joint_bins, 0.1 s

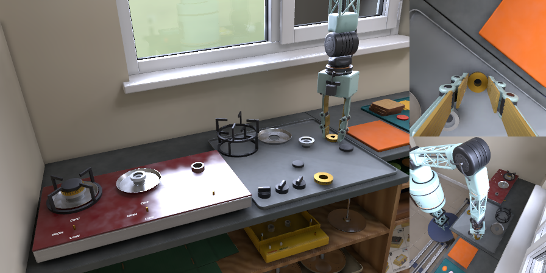R joints 98 64 118 -2 -2 54, -60 -628 796, 0 0 -100, -49 87 0, 46. Torso joints 333. Base. Camera 749 416 1409, -25 -87 -43, -95 31 -7

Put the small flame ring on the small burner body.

128 124 130 127 130 129 58 128 128 128 128
